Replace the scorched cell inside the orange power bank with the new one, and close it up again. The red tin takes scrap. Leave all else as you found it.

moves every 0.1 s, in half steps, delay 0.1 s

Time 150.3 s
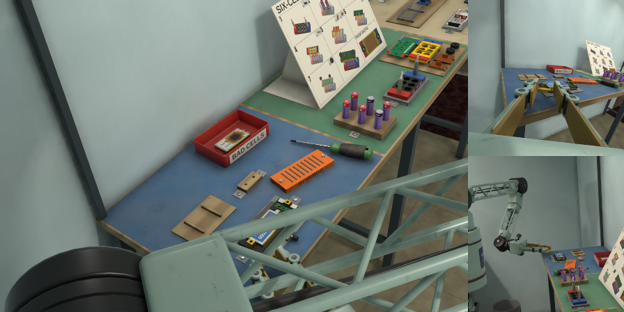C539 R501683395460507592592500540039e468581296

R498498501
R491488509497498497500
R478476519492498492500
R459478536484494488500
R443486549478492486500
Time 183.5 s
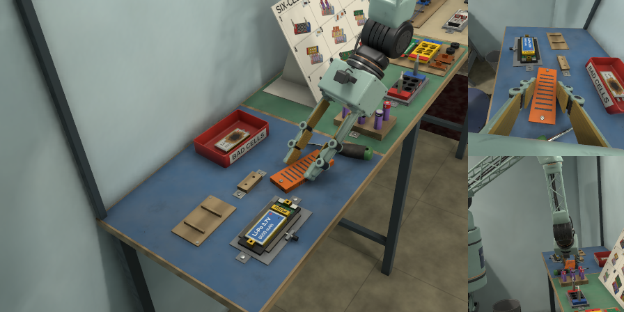C539 R524685468441567455440500580055e580512485

R500466500
R500470500
R500482500
R500494500
hold
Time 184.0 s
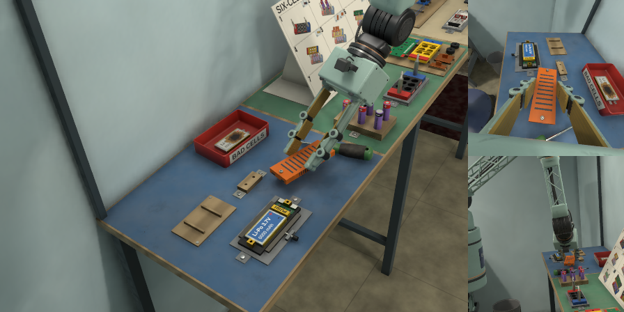C539 R524679468441568456440500580055e581506482

hold
R495488489
R486476473500496500500
R472474447502490499500
R461480427499486498500
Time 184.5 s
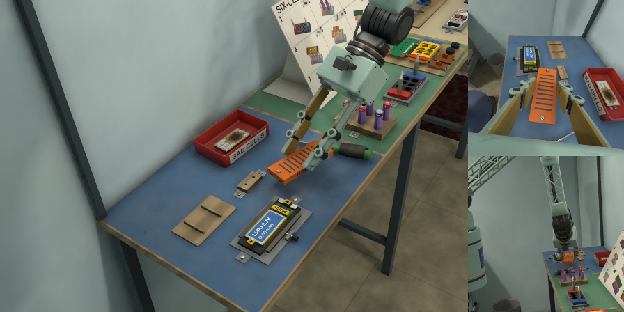C539 R521675462443568454437499578055e577502478

R457484416497484499500
R458486416498484501500
R458490416499484503500
R456494415498484501500
R457502416496484502500
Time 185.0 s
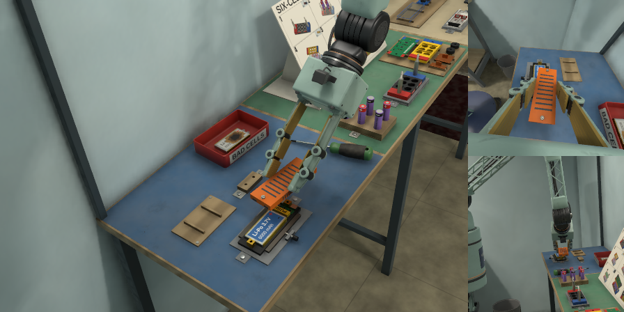C539 R509672439450568447427500568055e560497468

R461512421496484502500
R472524447499488503500
R485532472498492501500
R496522491498496501500
hold
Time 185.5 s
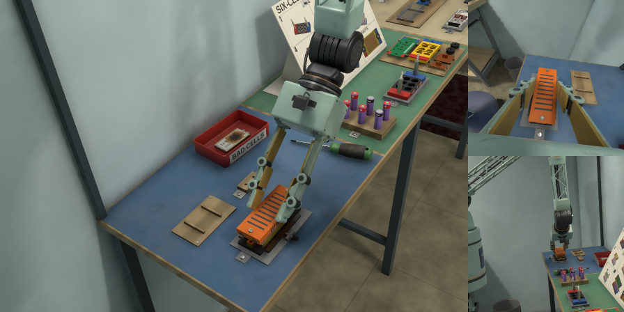C539 R503677427456567441420501560055e548503465

hold
hold
R500506500
R500510500
R498514501
